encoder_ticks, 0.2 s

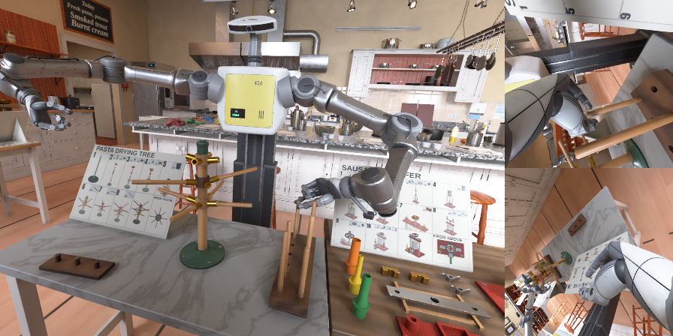R joints 46 93 -54 66 152 -97 52, 485 -551 379, -23 97 -3, 32 4 -95, 13, tips 15 30 134, 17 71 136, 7 47 80, -11 43 71. L joints 25 70 -57 91 -41 80 -10, 418 260 160, 20 -84 -50, 97 23 0, 12, tips 15 -31 134, 17 -70 135, 7 -46 80, -11 -43 71. Torso joints 794. Base. Camera 1145 251 471, -94 -20 -27, -23 97 6
2571,3104,1431,2802,3781,945,2644,13,15,30,134,17,71,136,7,47,80,-11,43,71,2332,2848,1402,3082,1582,2956,1938,12,15,-31,134,17,-70,135,7,-46,80,-11,-43,71,794,0,0,2048

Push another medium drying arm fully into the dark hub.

2571,3104,1431,2802,3781,945,2644,13,15,30,134,17,70,136,7,47,80,-11,43,71,2331,2845,1400,3078,1579,2954,1936,6,15,-33,134,16,-68,135,7,-47,81,-11,-44,71,794,0,0,2048
